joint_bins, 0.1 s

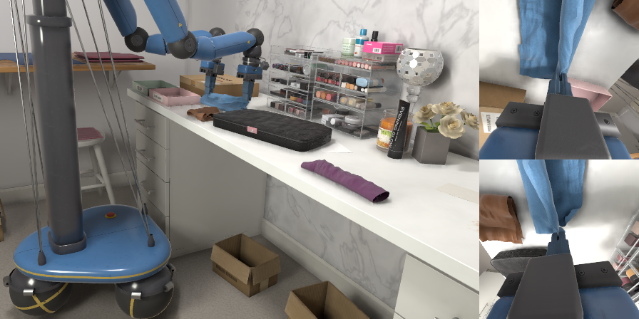R joints -9 24 77 -1 -105 -95, 553 -146 816, -9 -2 -100, 97 23 -9, 2. L joints -19 19 82 5 -108 -57, 492 55 808, -15 -4 -99, -96 -22 15, 4. Torso joints 672. Base. Camera -353 -1533 1126, 51 80 -32, 85 -52 6

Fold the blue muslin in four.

128 131 120 128 132 128 10 129 130 122 129 129 127 13 128 128 128 128
